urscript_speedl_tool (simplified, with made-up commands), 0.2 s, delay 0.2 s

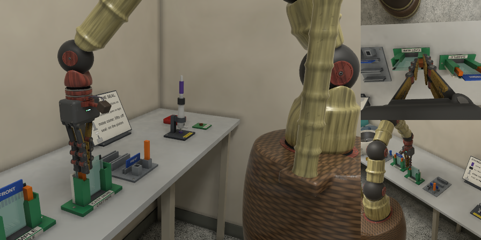R -248 334 732, 0 100 0, -44 0 -90, 12. Camera 1266, 0 28 96, 100 -1 0

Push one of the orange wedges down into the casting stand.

speedl(in_tool([0.000, 0.000, 0.000, 0.00, 0.00, 0.00]), a=5)
rq_move(240)
